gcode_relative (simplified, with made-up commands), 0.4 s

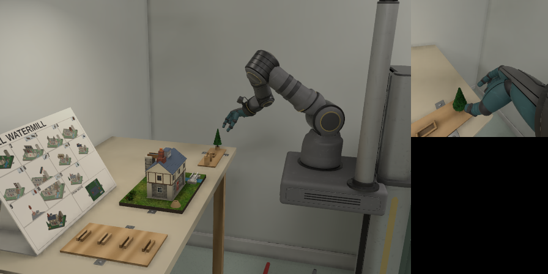R 440 -270 103, 51 30 -81, 50 -86 0, 30, tips 13 10 104, 13 68 105, 5 37 62. Base. Camera 115 1315 566, 24 -92 -30, -97 -26 1

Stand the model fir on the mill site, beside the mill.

G91 G1 X17.3 Y10.0 Z-27.4 A0.0 B0.0 C0.0 S30.0
